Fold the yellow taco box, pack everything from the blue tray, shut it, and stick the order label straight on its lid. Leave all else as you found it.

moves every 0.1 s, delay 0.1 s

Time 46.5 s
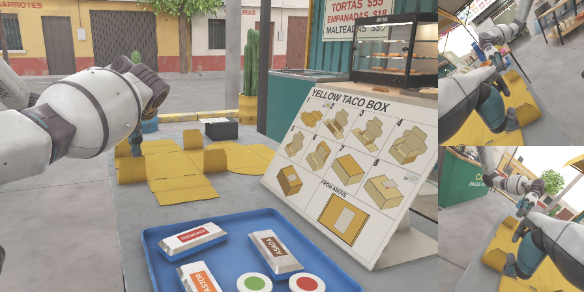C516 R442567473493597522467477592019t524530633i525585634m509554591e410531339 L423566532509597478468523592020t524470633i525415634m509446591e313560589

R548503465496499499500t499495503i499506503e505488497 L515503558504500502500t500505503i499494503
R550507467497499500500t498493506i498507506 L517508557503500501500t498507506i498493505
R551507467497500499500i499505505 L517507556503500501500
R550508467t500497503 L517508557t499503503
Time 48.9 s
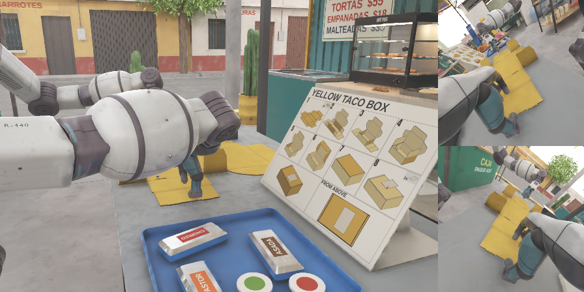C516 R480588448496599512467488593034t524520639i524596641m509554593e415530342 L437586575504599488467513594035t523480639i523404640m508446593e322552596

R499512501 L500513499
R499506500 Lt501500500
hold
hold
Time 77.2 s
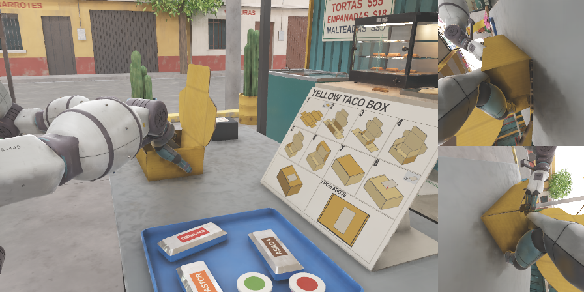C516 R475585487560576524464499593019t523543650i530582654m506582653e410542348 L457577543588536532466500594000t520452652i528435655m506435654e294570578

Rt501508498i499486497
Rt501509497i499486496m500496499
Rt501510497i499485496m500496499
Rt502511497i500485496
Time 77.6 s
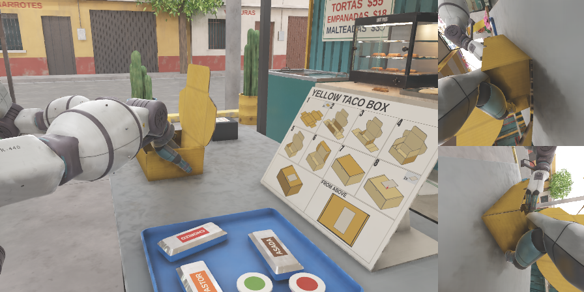C516 R475586487560577524464499593014t522545650i530580654m506579653e410542348 L457577543588536532466500594000t520452652i528435655m506435654e294570578

Rt502512496i500485495m500496499
Rt502513495i500484495
Rt502514495i499484495m500496499
Rt502514495i499484495m500496499
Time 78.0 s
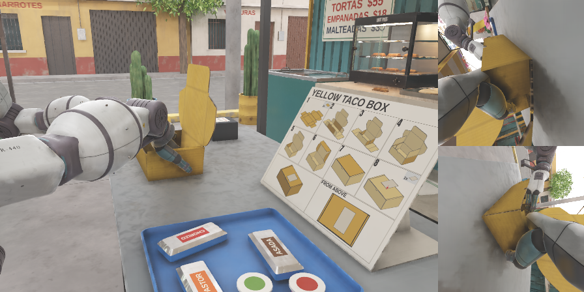C516 R475586487560577524464500593010t522547650i530577654m506577652e410542348 L457577543588536531466500594000t520452652i528435655m506435654e294570578

Rt502511497i499487496
R501501502500500499500t503513496i500487495m500497499
R501502502501500497500m500496500
R500504501502500494500t504515495i500486495m500496499
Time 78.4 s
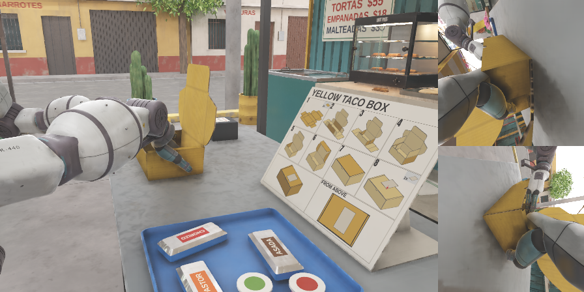C516 R475586486561576523464500593006t521549650i530574654m506575652e410542348 L457577543588536531466500594000t520452652i528435655m506435654e294569578

R500506501503500493500t503513496i499487496
R499506501503500494500
R499508501502500494500t503512496i499488496
R500511501502499494500m500496499
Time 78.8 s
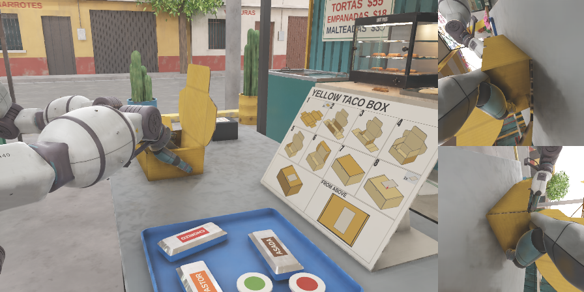C516 R475586486566570526465499594005t522549650i530573654m506575653e406544346 L457577543588536532466500594000t520452652i528435655m506435654e294570578

R500514500502499493500t502512496i499488496
R500517500503499491500
R500519500504499489500
R500522500504499488500
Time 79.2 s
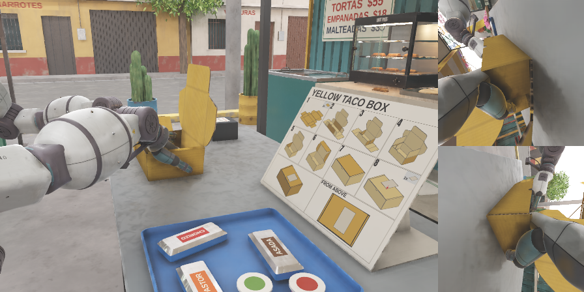C516 R475586487568568526465500594005t522547651i529572654m506573653e405545346 L457577543588536532466500594000t520452652i528435655m506435654e294570578

hold
R501521499505498489500
hold
hold
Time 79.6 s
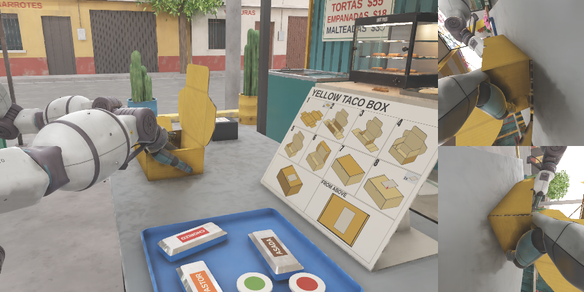C516 R474586487569567525466500594005t520547651i529571654m506573653e404546346 L457577543588536532466500594000t520452652i528435655m506435654e294570578

hold
R502518500503497492500t503513496i500490496m500498499 L504511501502502494500t504475490i501520491m500506496
R503516500502497496500t504521492i500484494m500495498 L504510501501501497500t501490497i501507498m500502499
R504513500502498498500t505524491i500483493 L504508501501501498500t500501500i499500500m500499500
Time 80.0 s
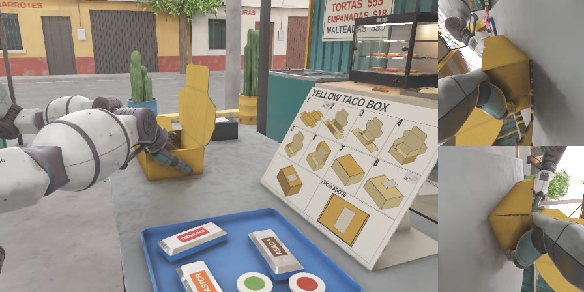C516 R474586487568569525466501594005t519547651i529571654m506573653e405545347 L457577543587537532466500594000t520452652i528435655m506435654e294570578

R504511500501498500500t506525490i500482492m500494497 L504507501500501499500i499500500
R503511500501498500500i500481492 L504506502500501501500
R503511500501498499500m501494498 L504504502500500502500
L503502502499499503500t501500500i500499499m500498500
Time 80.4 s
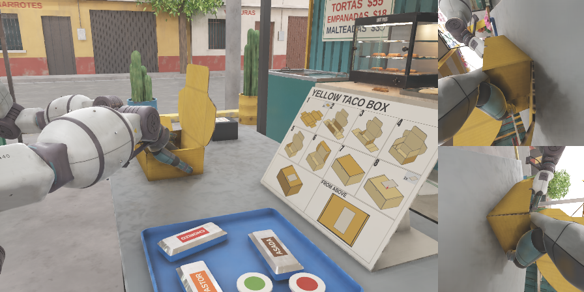C516 R475587487566571525465500594004t519548651i529571654m505572652e406544346 L457578543586540531466500594001t519454653i527433656m506434654e295569579

L502499501498499506500t501501500i500498499
L497488499495500513500t501505500i500494499m500494500
L490476497492499520500t501509500i501487499m500491501
L486471499490499524500t501512500i502488500m500489501
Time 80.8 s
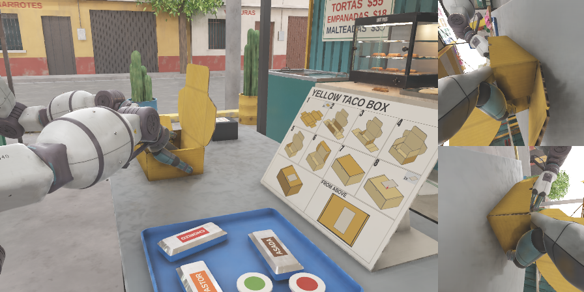C516 R475587487567570525465500594004t519548651i530571654m506572652e406544346 L456575542582550530466500594005t521456653i527431655m506431654e299569580

R502511500 L486471502489499524500t500511500i502489500m500489500e531482519
L487471510487500524500t500511500i501491500m500489500e530479521
L487473517485501523500t500508500i501492500m500490500e527476522
L488474523484502522500e522476521
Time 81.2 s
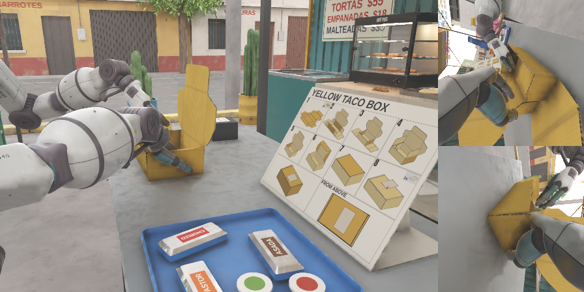C516 R475587487567570525465500594004t519548651i530571654m506572653e406544346 L448563543560578520465503593032t521469653i529416654m506417654e311561588

L489476528483502521500t500501500
L489480537483502517500
L488486544483501511500
L489495550486500502500
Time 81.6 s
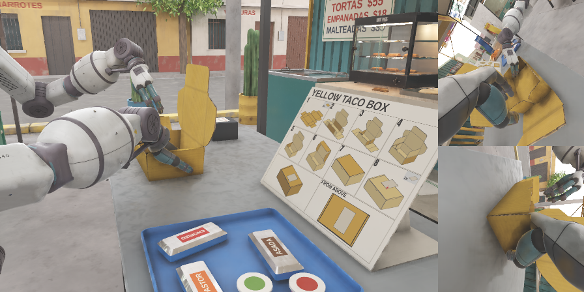C516 R475587487567570526465499594004t519548651i530571654m506572652e406544346 L441553554535594498465515593042t521473653i530411654m506411654e317551597

L491504553490499495500t500502500i500498500m500498500
L492509554492498491500t500503500i500497500m500497500
L494512550493498490500
L498522532494498492500m500499500
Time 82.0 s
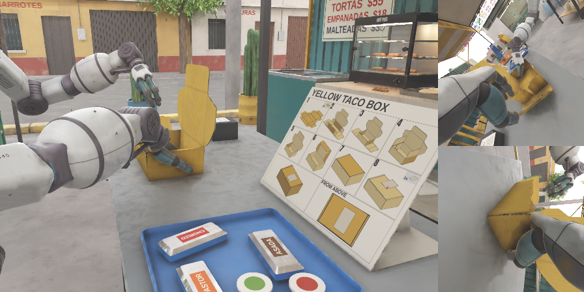C516 R475587487567570525465499594004t519547651i530571654m506572652e406544346 L437552576540590482466533588045t521474653i530409654m506409654e307551599

L503533512496497493500t500502500i500498500m500499500
L505539502497497493500t500503500i500498500m500498500
L505537499497497494500t500502500
L507529489497498496500t500504500i500496500m500495500
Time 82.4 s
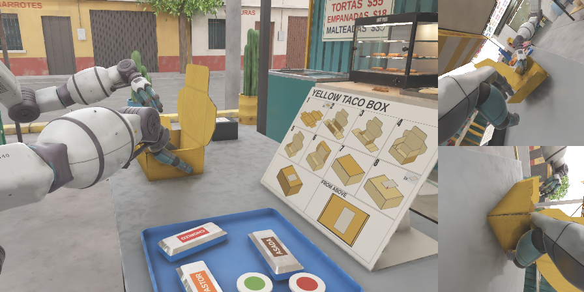C516 R475587487567570526465499594004t519548651i530571654m506572652e406544346 L437564584552583477468544584050t521477653i530407655m506407654e301558592

L511520479498499498500t500501500i500498500m500498500
L512510474497500499500t500504500i500494500m500495500
L513502472496500499500t500506500i500491500m501493500
L513498472495500498500i500491500m501492500
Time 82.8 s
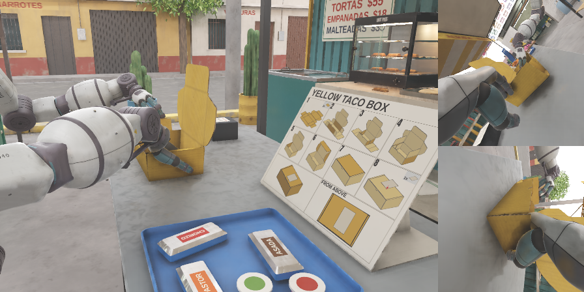C516 R475587487567570525465499594004t519547651i530571654m506572652e406544346 L440572576556579474469550581056t521480653i530404654m505403654e301564585

L513495472495500498500i500495500
L513494471495500499500i500499500
L513495471496500499500i500501500m500501500
L513497471496500498500m499502500
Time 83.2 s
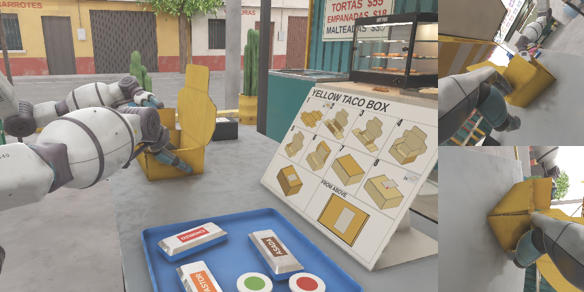C516 R475587487567570525465500594004t519547651i530571654m506572652e406544346 L445569564558575468470556577068t521485653i530397654m506396654e305568579

L513498471496500498500t501497500i500502500
L513500470497500498500i500504500m500504500
L513502470500499498500t500495500i500505500m500505500
L512506470506499500500t500496500i500504500m500505500
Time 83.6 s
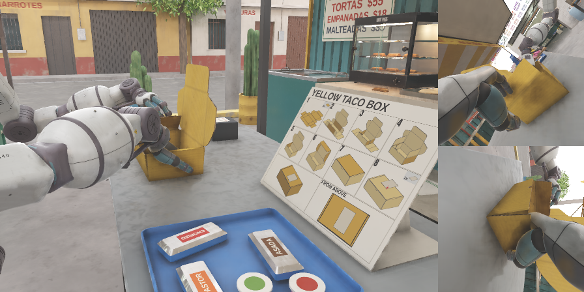C516 R475587487567570525465500594004t519547651i530571654m506572652e406544346 L450567551560572464471561574064t521483653i529401654m506398654e309572573

L511508473512498502500t500496500m500505500
L509510480516498503500t500498500m500501500
L505513487518498503500t501490499i500507499m500503499
L503516493519498502500t501494500i500504500m500501500e502496506
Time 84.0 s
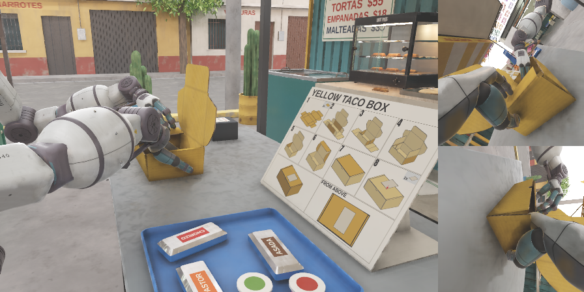C516 R475587487567570525465499594004t519547651i530571654m506572652e406544346 L454570540559577477469549582056t521480653i529405654m506404654e311572573

L502519495519498501500t502495500i500502500e501499503
L502519497518498501500e500499502
L501517500516499500500t503496500
L500515502514499500500t503493500i501503500m500502500
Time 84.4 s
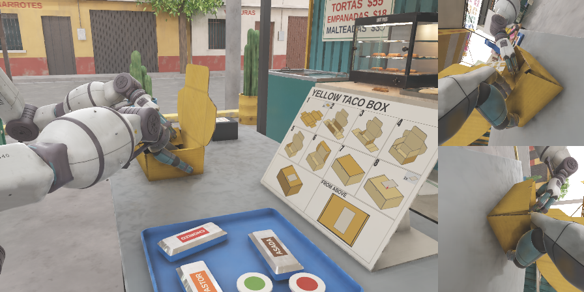C516 R475587487567570525465499594004t519547651i530571654m506572652e406544346 L455576539558581502465523591052t520478653i529408654m506405654e312571575

L499515504513499500500t502493500i500504500m500503500
L501514507512500499500t501493499i500506499m500504499
L503513510510500499500t500493499i500506499m500504499
L503509507506500500500t500494499i500506499m500504499
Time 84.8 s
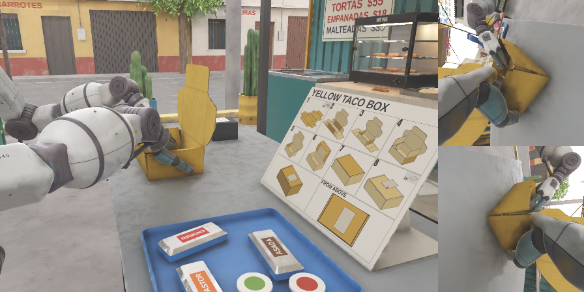C516 R475587487567570525465499594004t519547651i530571654m506572653e406544346 L454581541560578519464505593042t523471653i529411654m506407654e311570576

L502505504503500500500t500495499i500506500m500503500
R502502501500500500500 L502501500499500500500t500495499i500507500m500503500
Lt500495499i500508499m500503500
Lt500493499i500508499m500504500
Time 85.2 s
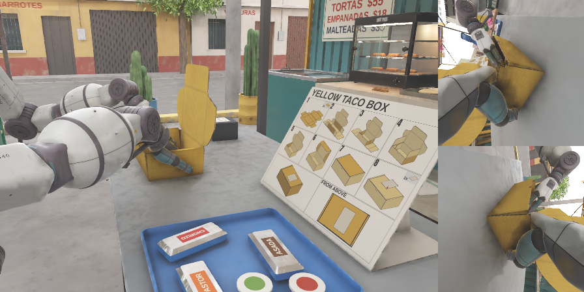C516 R475586487566571525465500594004t520547651i530571654m506572653e406544346 L455583542560577522464501593032t523465651i529414654m506412654e310570577

R500502499 L500501501t500491499i500508499m500504500
Lt500490498i500509498m500504499
Lt501489497i500511498m500504499
Lt501488497i500512497m500504499
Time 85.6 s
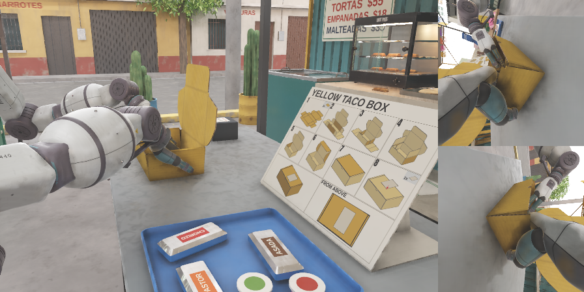C516 R475586487567570525465499594004t520548651i530571654m506572653e406544346 L455583542560577522464502593027t522463652i529416654m506416653e310570577

R500503500 L500501500t501487497i500512498
R499507499500499500500 L500503501501500500500t502486497i500513497m500502500
R499511497499498500500 L501504502502500500500t502485496i500514497m500502500
R499512497 L501504501t502484496i500515496m500503500
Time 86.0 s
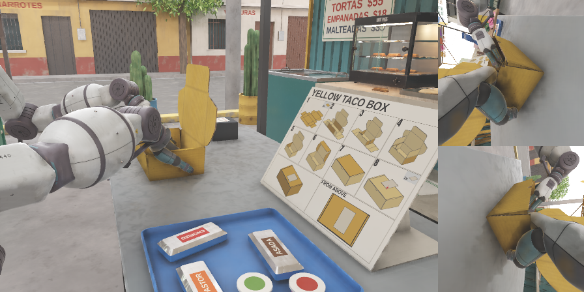C516 R475586487567570526465499594004t519548651i530571654m506572653e406544346 L455583543560577522464501593022t522461652i530418654m506420652e310570577

L502504501t503484496i500515496m500503500
L502503500t504484495i500516495m500504499
Lt504483495i499516495m500504499
Lt504482494i499517495
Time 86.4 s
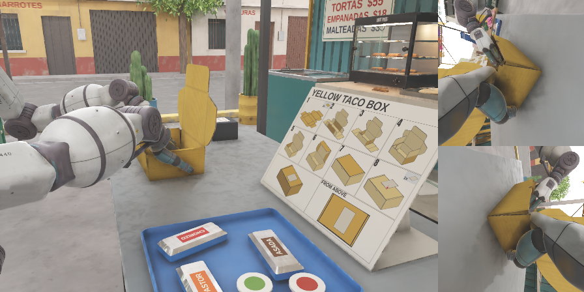C516 R475587487566571525465500593004t519548651i530571654m506572653e407543346 L455584543560576523464500593016t521458651i530420654m506423653e310570577

Lt505481494m500504499
Lt505480494i500517495
Lt506479493
Lt506478493i499517494
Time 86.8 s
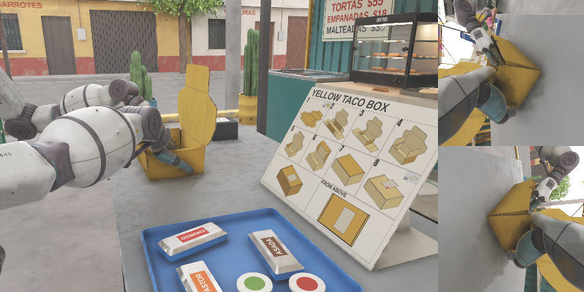C516 R475587487566571525465500594004t519548651i530571654m506572653e407543346 L454584543560576523464500593014t521458651i530422654m506424653e310570577

hold
L502504498502500497500t506480493i499516494
L501505498503501494500t506483494i500515495
L501506498502501493500t506484495i500513496m500502499
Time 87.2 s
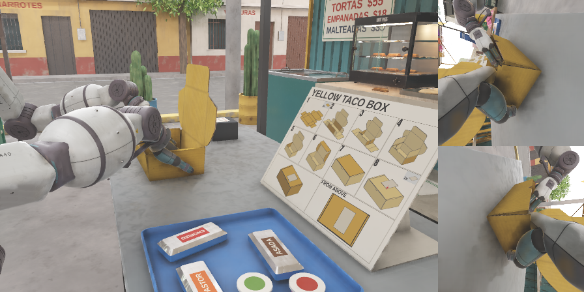C516 R475587487566571525465500594004t519548651i530571654m506572653e407543346 L455584543562575525464499593012t520456651i530423654m506424653e309570577

L501509498502500494500t506486495
L501511498502500495500t506486496i499511496m500501500
L501512498502501495500i499509497
L501514498502501495500t503487496
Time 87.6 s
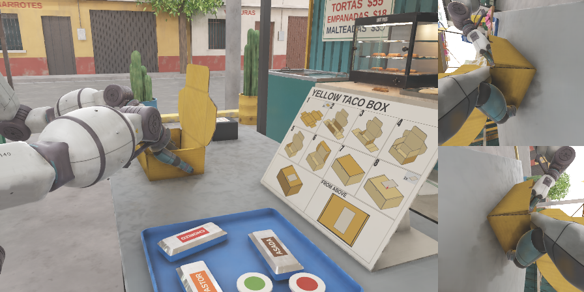C516 R475587487566571525465500594004t519548651i530571654m506572653e407543346 L454584543568568527464500593011t520457651i530426653m506426652e305571575

L501517498503501493500
L500519498503501491500
L500521498504502490500m500499500
L501521498t504485496i500505498m500502499
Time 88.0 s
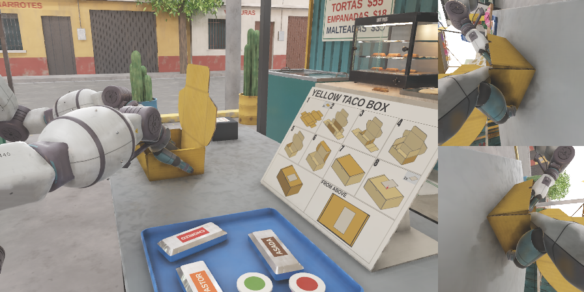C516 R475587487566571525465500594004t519548651i530571654m506572653e407543346 L454585543568567529462499592008t519457651i529431652m506426652e304572574

Li500505499m500502500
hold
Lt505486496
L501519498503504489500
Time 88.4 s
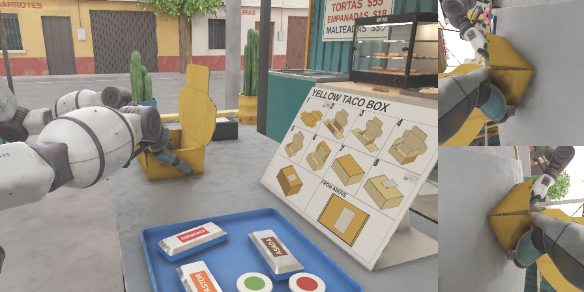C516 R475587486566571525465500594004t519548651i530571654m506572653e407544346 L454585543568567530461498592006t518456651i529431652m506427652e304573573

hold
R503503501500500500500
hold
hold
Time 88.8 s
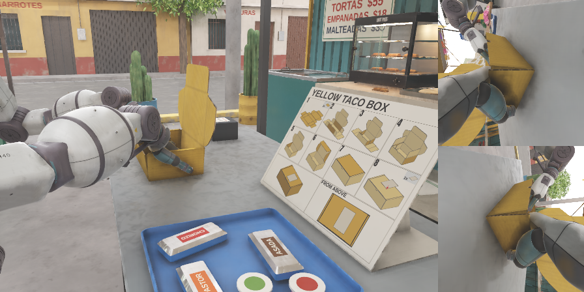C516 R475586487566571524466500594004t520547651i530571654m506572653e407544347 L454585543568567530461498592006t518456651i529431652m506428652e303573573

R502503501500499500500
R502502501500500500500
hold
hold
hold
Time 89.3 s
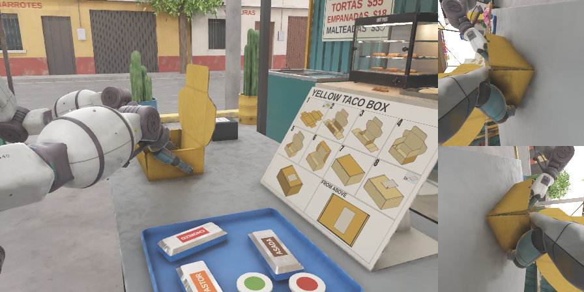C516 R475586486566571524466500594004t520547651i530571654m506572653e406544347 L454585543568567530461498592006t518456651i529431652m506428652e303573573

R502502501
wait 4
Rt504522491i499483493 L502518498502504491500
Rt502515495i499488496m500497499 L502517498501504493500t503490497i500504498
Rt501505499i500496499m500499500 L502515499501503494500t501496499i500501500
Rt501500500i501500500m500501500 L502514499500503495500t501500500i500499500
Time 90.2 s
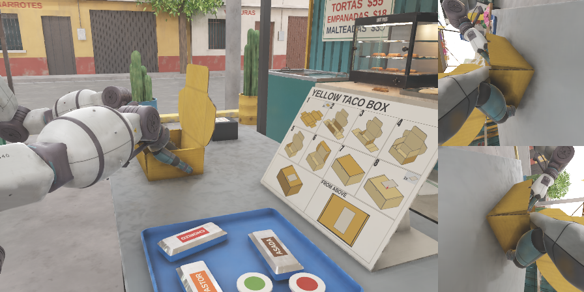C516 R475586486566571524466500594004t520547651i529571654m506572653e406544346 L454585543568568529462499592007t518456651i529431652m506428652e304572574

Rt500500499i501501500 L503513499500503497500t501500500m500499500
Rt500501499i500499499m500499499 L503511500500503499500
Ri500499500m500499500 L502510501499502500500i500497501
R500500500500499501500t500499500i500502500m500502500 L500506500498501502500t501499499i501495501m500498500
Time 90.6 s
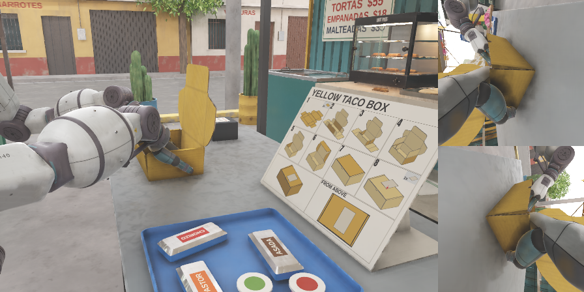C516 R475586487566571524466500594007t520545651i530573654m506573653e406544346 L454585543567569527463499593009t518459652i529433651m506427652e305571575

R491488496497498507500t500494501i500507500m500507501 L493490497496501508500t501503499i501490502m500494500e508495506
R482475492494498514500t500495501i499505500m500505501 L484471493494501514500t502502500i501490503m500497501e517489513
R478464488493499518500t501492501i499506500m500506501 L478457494493500517500t502506501i500490502m500495501e522484518
R479460484493500519500t501495501i500502500 L475456498493500518500i500495501m500496501e523482520
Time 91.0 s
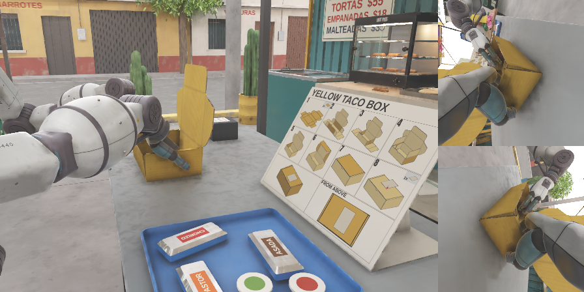C516 R471581485559578523464500593017t520541652i530578654m506578654e410539345 L451580541558578523464500593017t519461651i529424653m506423653e309569578

R483458480493500518500t501493501i500505500m499506500 L475457505493500517500t501508501i500493500m500492501e521480521
R487461475494500517500t501497501i500502500m499503500 L475460511493500516500t501503501i500498500m500497501e517479521
R490462473494500516500t500494500i500505500m500505500 L474461514494500516500t501505501i500495500m500495501e515478521
R490464473494500515500t500493500i500507500m500507500 L475463513495500515500t501507501i500493501m500494501
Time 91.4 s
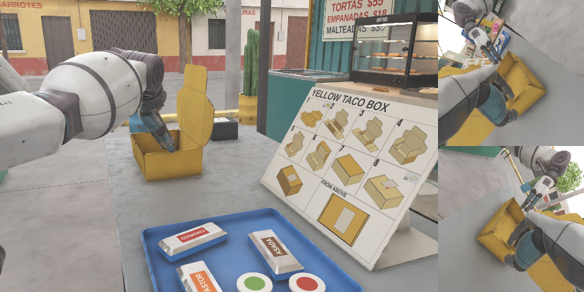C516 R463564476537592515464500593028t521534653i530582654m506584654e416527341 L439562542538592514464500593031t521468652i529417654m506416654e317561587

R494478483496500509500t500490500i500510500m500510500 L484477508496500510500t500510500i500490500m500490500
R498493494498500504500t500489500i500511500m500511500 L494493503t500511500i500489500m500489500
Rt500489500i500511500m500510500 Lt500509500i500491500m500490500
Rm500506500 Lm500494500
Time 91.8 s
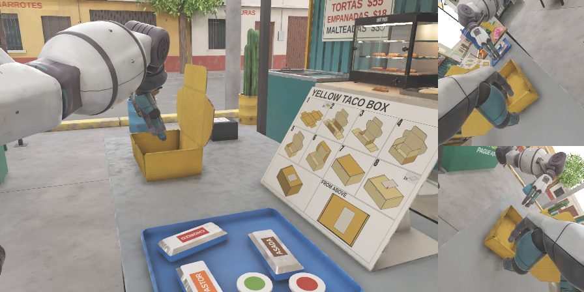C516 R459554468525596510464500593048t521524653i530592654m506594654e418520338 L431552546525596509464500593050t521477653i529407654m506407655e320555592

Rm500502500
hold
R499500500
R498500499
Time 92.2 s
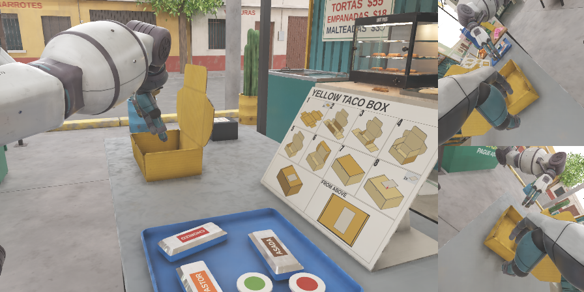C516 R460554468524597509464500593062t521517653i530599654m506599654e418520338 L431552546524597509464500593061t521483653i529402655m506401655e320555593

hold
hold
hold
R509506476500498501500 L493500513497498500500t500499500i500501500m500502500
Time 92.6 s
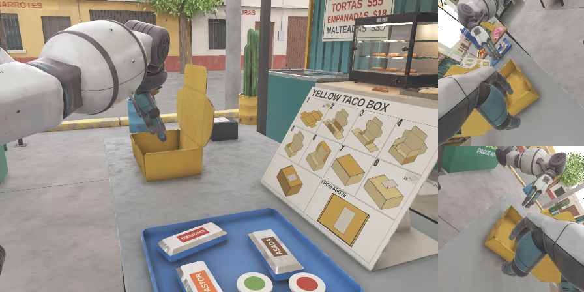C516 R459554468524597509464500593062t521517653i530599654m506599654e418520338 L431552546524597509464500593061t521483653i529402655m506401655e320555592

R518510451500495501500 L486499526495497500500t500496500i500502500
R521511440500494501500 L483497531494496499500t500497500i500501500m500501500
R520511441499493501500t500498500i500501500m500501500 L483498531494496499500t500494500i500503500m500501500e471499505
R521512442499494501500t500497500i500503500m500503500 L484499532493496500500t500499500i500502500m500502500e474499503
